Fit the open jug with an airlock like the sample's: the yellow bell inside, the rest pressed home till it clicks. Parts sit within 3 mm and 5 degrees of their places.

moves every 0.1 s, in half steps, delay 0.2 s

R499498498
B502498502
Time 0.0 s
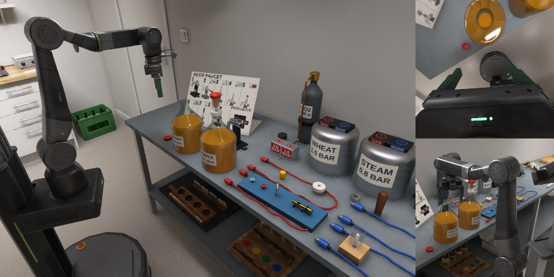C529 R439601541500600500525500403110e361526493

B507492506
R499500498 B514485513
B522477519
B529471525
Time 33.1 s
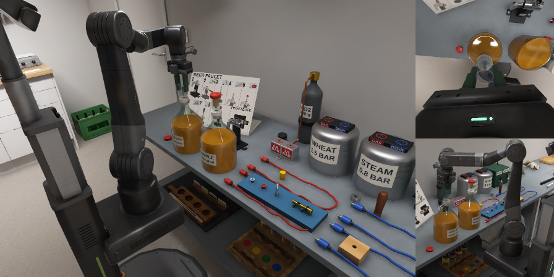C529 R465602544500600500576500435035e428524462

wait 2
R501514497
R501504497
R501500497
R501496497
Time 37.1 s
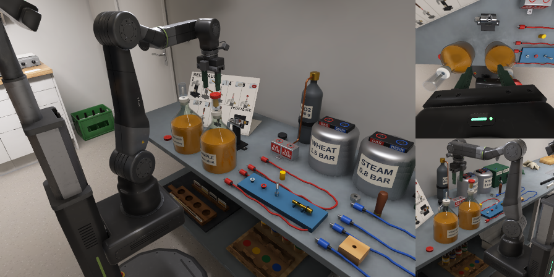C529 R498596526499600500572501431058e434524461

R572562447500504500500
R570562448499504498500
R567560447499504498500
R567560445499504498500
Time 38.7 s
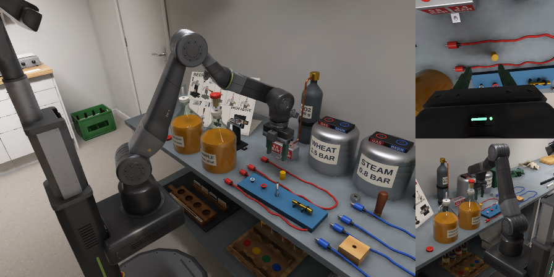C529 R557653477499600500565501424061e483542468

R504520494
R499504498
hold
hold
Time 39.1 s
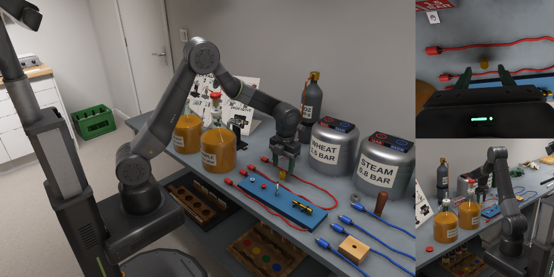C529 R563665472500600500564500423061e491548468

hold
R496498501
R494498502
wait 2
R498498501
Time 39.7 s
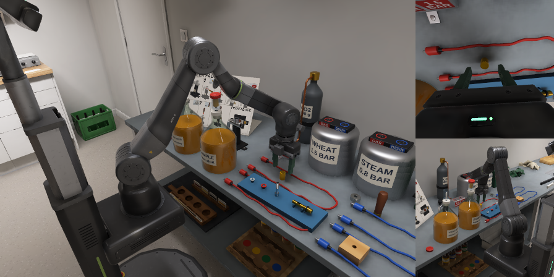C529 R562665472500600500564500423061e490547468

hold
R498500501
R501516502
R501530502
R501524502
hold
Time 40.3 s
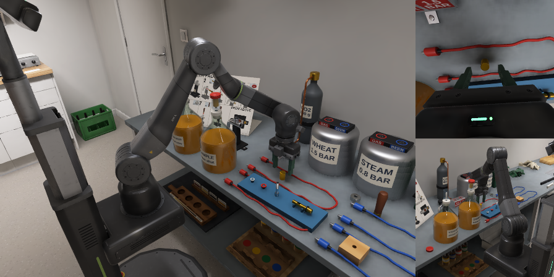C529 R562666472500600500564500423061e491548468

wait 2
R497498499500500500460
R497498499500500500460
R498498501502500499460
hold
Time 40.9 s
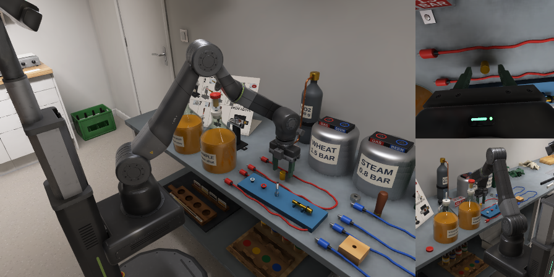C529 R563669472500600500564500423061e493550469

hold
hold
hold
R497498499500500500478
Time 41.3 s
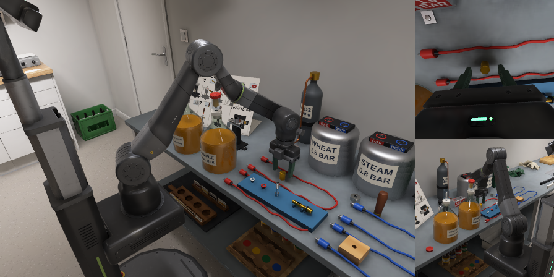C529 R563669472500600500564500423061e493550469

hold
hold
R498498501500500500496
hold
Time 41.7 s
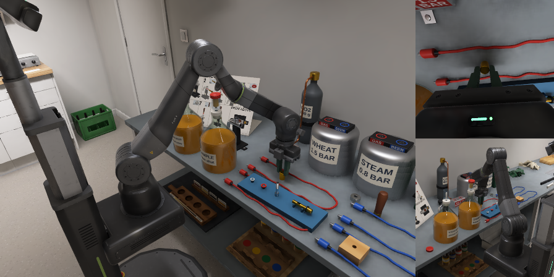C529 R563669472500600500564500423021e493550469

hold
hold
R491474505
R483448513
R471426524
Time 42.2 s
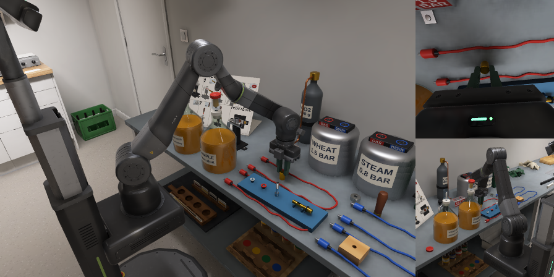C529 R563669472500600500564500423021e493550469

R458416535498498501500
R448412543498496501500
R445414547500496500500
R443416547500496500500
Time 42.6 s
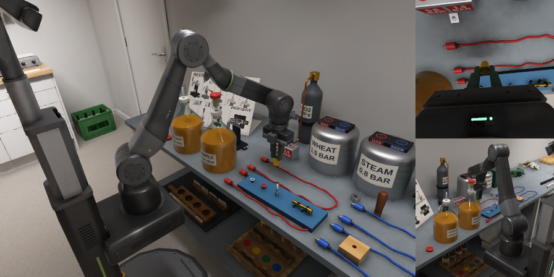C529 R556652479500600500565500424021e482542469

R443420547501496502500
R440422551501496502500
R438424551500496500500
R436428552500496500500
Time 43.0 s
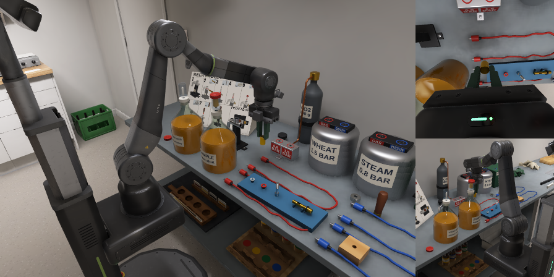C529 R545636488500600500567499426021e466533469

R434430553501496502500
R431432554501496502500
R428436553500494500500
R428438553
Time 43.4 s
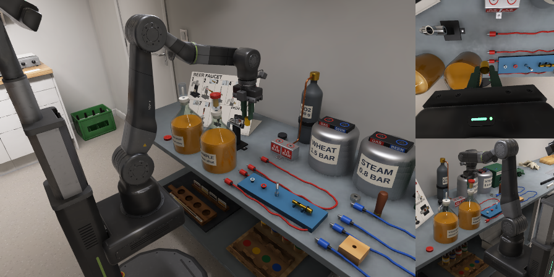C529 R529618502500600499569499428021e452528467

R428440553503496501500
R426440554503496501500
R424442553501496502500
R421442551501494502500
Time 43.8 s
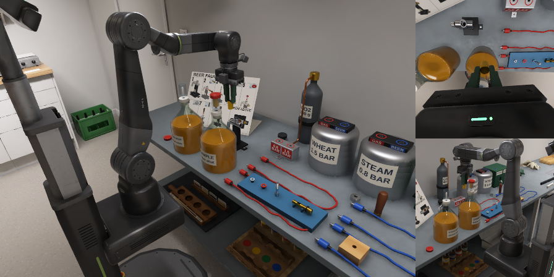C529 R514604514500600500572500431021e440525463

R420442550
R420446548500496500500
R418450548500496500500
R414458550501496502500
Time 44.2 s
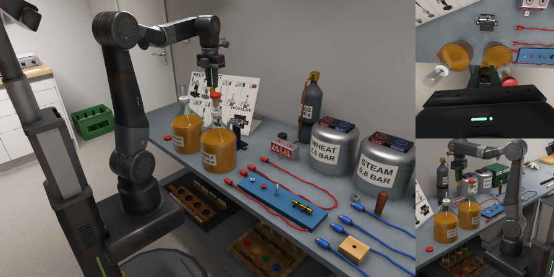C529 R496591525500600500574500433021e432524460

R412464551
R412478551501498502500
R416490549
R433500538
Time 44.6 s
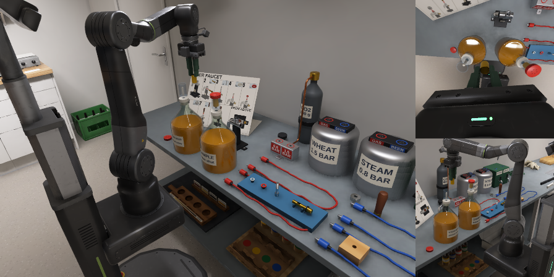C529 R477583537500600500576499435021e429523458

R456506525
R479504512
hold
hold
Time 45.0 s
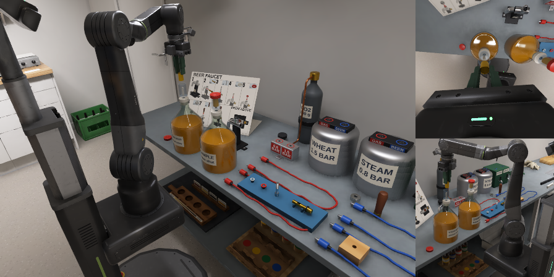C529 R464583544500600499576500435021e427524460

R501500497
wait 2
R501500497
R503500497
hold
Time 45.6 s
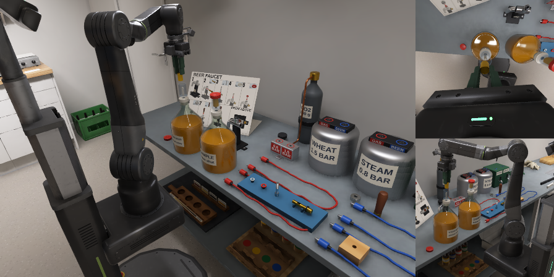C529 R464583545500600500576500435021e427524460

hold
hold
R502506499
R504512500
R504518500
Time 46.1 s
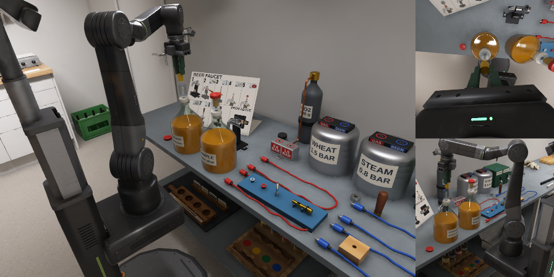C529 R464583544500600500576500435021e427524460

R501524497
R499528498
R499528498
R500528500
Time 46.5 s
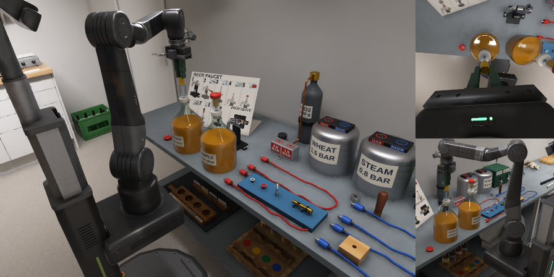C529 R465588545500600500576500435021e427524460

R499526498
R499516498
hold
hold
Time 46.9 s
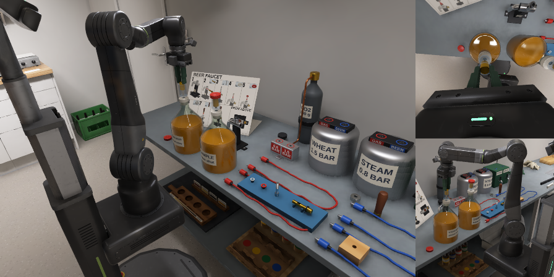C529 R465594545500600500576500435021e428524461

R502500499500500500510
R501500497500500500509
hold
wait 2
R500500500
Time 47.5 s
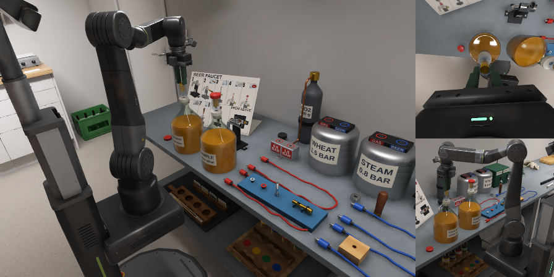C529 R465594545500600500576500435024e428524461

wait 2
R505490507500496500518
R512486519500492500535
R517504534500484500500
R517530549500474500538
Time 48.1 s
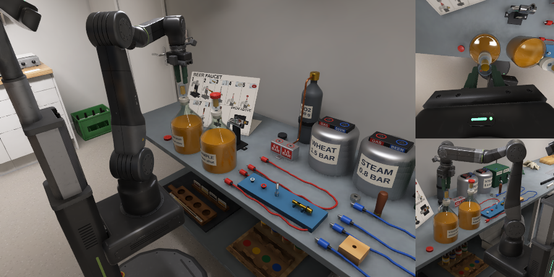C529 R465593546500600500577500437034e428524461

R503554559498468501500
R485572561498468501500
R466578556500470500500
R452578548500470500500
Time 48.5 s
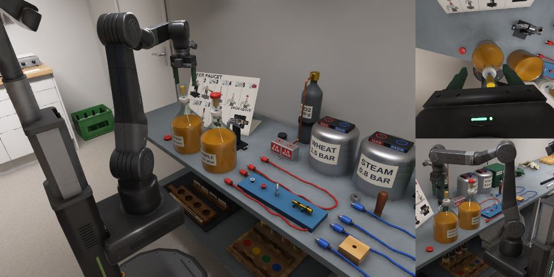C529 R468599556500600499587500451083e431526473

R443580541498472501500
R441582535498474501500
R441582531501476502500
R443586524501476502500
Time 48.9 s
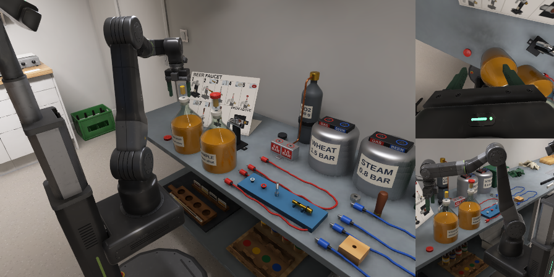C529 R456620569500600497597499474083e430530486

R446588514498478501500
R447590507498480501500
R452594497500484500500
R458596486500488500500
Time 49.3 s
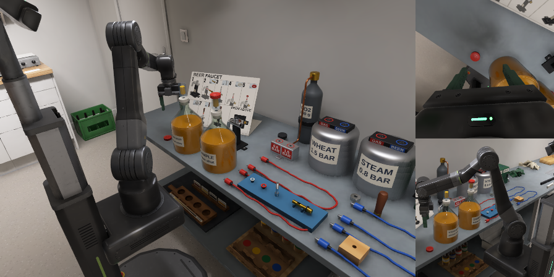C529 R444639574500600495600500492083e426534497

R466594479
R474590478
R485570482
R494548489
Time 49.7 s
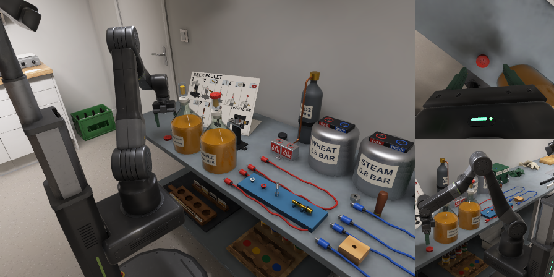C529 R435661571500600495600500500083e422539506

R498524494
hold
R501498497
hold
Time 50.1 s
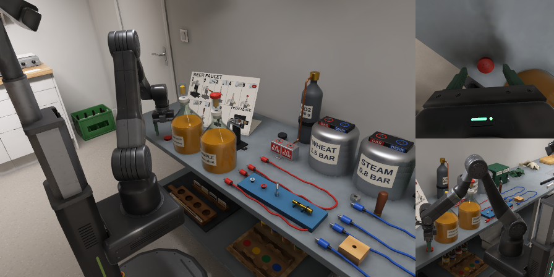C529 R433670569500600495600500499083e421543511

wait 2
R501510497
R502520499
R502524499
R502520499
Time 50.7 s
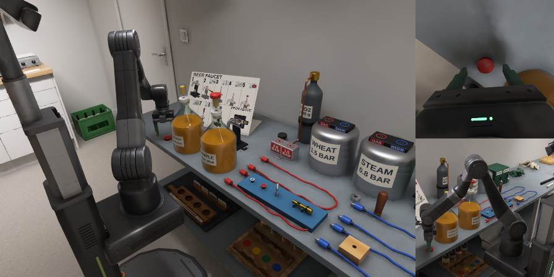C529 R433671569500600495600500499083e421543512

R501512497
hold
hold
hold
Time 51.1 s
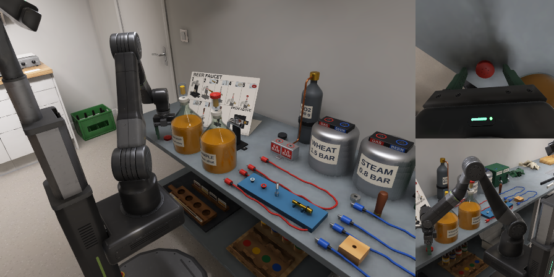C529 R434676569500600495600500499083e421545515

R501498497500500500460
R501498497500500500460
R502498499500500500460
hold
R499498498500500500460
R499498498500500500475
hold
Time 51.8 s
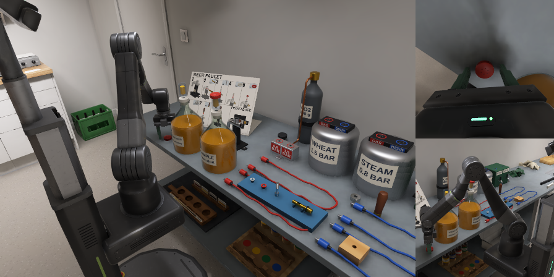C529 R434676569500600495600500499057e421546515

hold
hold
hold
hold
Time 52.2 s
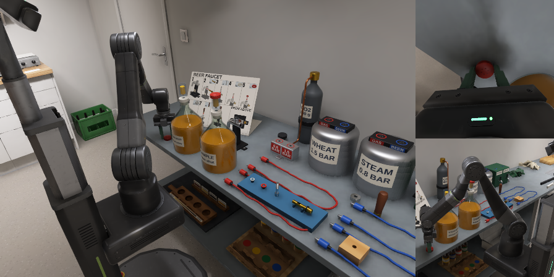C529 R434676569500600495600500499042e421546515

hold
R499476498
R498450501
R498424505
R498406507
R500396506
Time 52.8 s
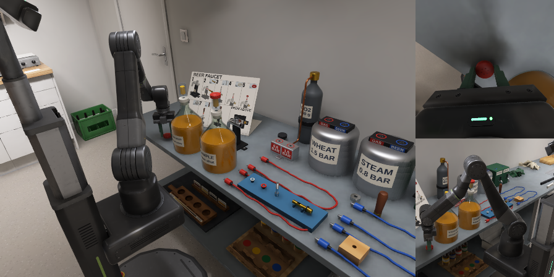C529 R434670570500600495600500499041e421543512

R503396503498500501500
R506398500
R509398496
R514398492
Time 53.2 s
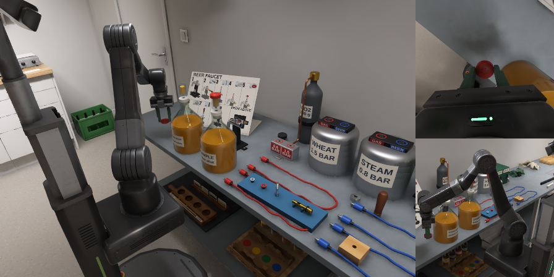C529 R434648571500600494600500499041e422536500

R518400487
R523402483
R526402477
R529404474
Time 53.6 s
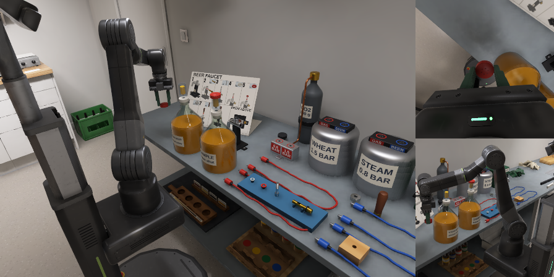C529 R437626570500600494600500499041e423531489

R532406471
R537410467
R541414463
R549424456
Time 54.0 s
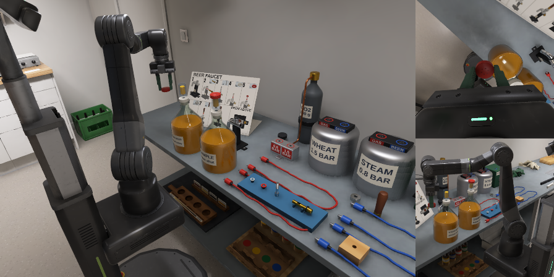C529 R443604565500600494600500499041e425527479

R555436449
R558460444
R557484442
R546500452
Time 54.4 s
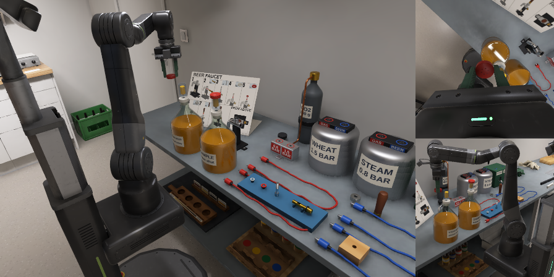C529 R454587555500600494600500499041e427525470

R532508466502500499500
R517508483
hold
hold
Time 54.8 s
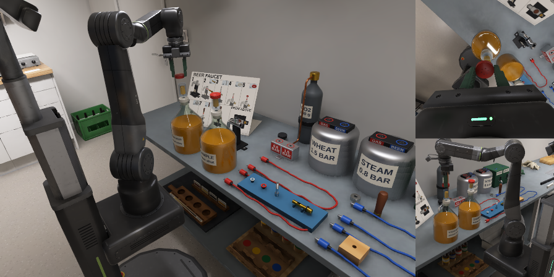C529 R464587545500600495600500499041e428524463

hold
R501514497
R503528497
R504524499
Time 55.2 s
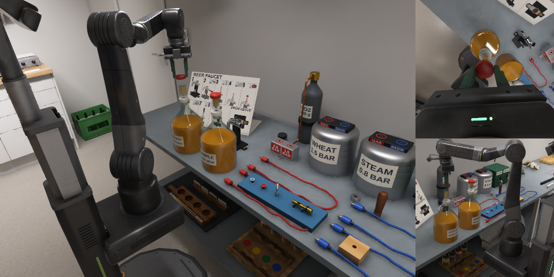C529 R464587545500600495600500499041e428524463

R502516499
R499514498
R499512498
R499506498
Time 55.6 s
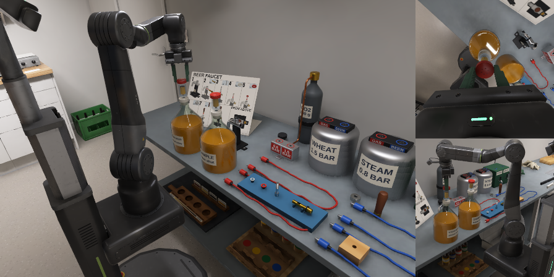C529 R465592545500600495600500499041e428524463

hold
hold
R499504498
R500508500
